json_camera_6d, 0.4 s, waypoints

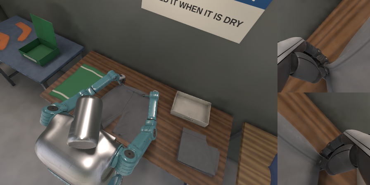R 128 57 1354, -10 57 81, 42 -72 56, 0, tips 18 48 121, 21 56 126, 6 53 124. L -160 -84 1420, -10 57 82, -55 65 -52, 0, tips 14 -49 121, 23 -58 125, 4 -56 124. Base. Camera 1166, 10 -57 -81
{"right": {"position": [0.128, 0.057, 1.354], "rotation": [-0.903, -0.393, 0.171, 0.418, -0.718, 0.556], "gripper": 0.000, "thumb": [0.018, 0.048, 0.121], "index": [0.021, 0.056, 0.126], "middle": [0.006, 0.053, 0.124]}, "left": {"position": [-0.160, -0.084, 1.420], "rotation": [0.826, 0.502, -0.254, -0.555, 0.650, -0.520], "gripper": 0.000, "thumb": [0.014, -0.049, 0.121], "index": [0.023, -0.058, 0.125], "middle": [0.004, -0.056, 0.124]}, "base": [0.000, 0.000, 0.000]}

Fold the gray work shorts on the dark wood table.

{"right": {"position": [0.129, 0.057, 1.354], "rotation": [-0.904, -0.393, 0.171, 0.418, -0.719, 0.555], "gripper": 0.000, "thumb": [0.021, 0.076, 0.104], "index": [0.019, 0.030, 0.112], "middle": [0.005, 0.043, 0.119]}, "left": {"position": [-0.161, -0.084, 1.419], "rotation": [0.827, 0.503, -0.253, -0.554, 0.650, -0.520], "gripper": 0.000, "thumb": [0.020, -0.075, 0.105], "index": [0.020, -0.033, 0.113], "middle": [0.005, -0.046, 0.119]}, "base": [-0.001, 0.000, 0.000]}
